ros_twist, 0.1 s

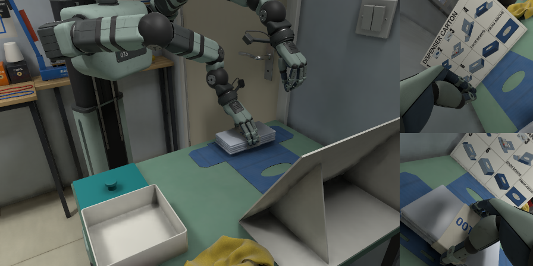R 542 53 38, 10 18 -98, 88 -47 0, 81, tips 12 -13 102, 18 91 103, 3 90 105, -10 90 102. L 663 47 221, 1 2 -100, -88 48 0, 0, tips 12 -35 104, 18 -43 106, 3 -41 105, -10 -42 102. Base. Camera 895 -732 516, -49 72 -48, 84 55 -4

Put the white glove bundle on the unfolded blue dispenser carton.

right_twist: {linear: {x: -0.002, y: -0.009, z: -0.005}, angular: {x: 0.00, y: 0.00, z: 0.00}}
right_gripper: {position: 0.076}
right_thumb: {thumb_x: 0.000, thumb_y: 0.000, thumb_z: 0.000}
right_index: {index_x: 0.000, index_y: 0.000, index_z: 0.000}
right_middle: {middle_x: 0.000, middle_y: 0.000, middle_z: 0.000}
right_ring: {ring_x: 0.000, ring_y: 0.000, ring_z: 0.000}
left_twist: {linear: {x: 0.000, y: 0.000, z: 0.000}, angular: {x: 0.00, y: 0.00, z: 0.00}}
left_gripper: {position: 0.000}
left_thumb: {thumb_x: 0.000, thumb_y: 0.000, thumb_z: 0.000}
left_index: {index_x: 0.000, index_y: 0.000, index_z: 0.000}
left_middle: {middle_x: 0.000, middle_y: 0.000, middle_z: 0.000}
left_ring: {ring_x: 0.000, ring_y: 0.000, ring_z: 0.000}
cmd_vel: {linear: {x: 0.000, y: 0.000}, angular: {z: 0.00}}
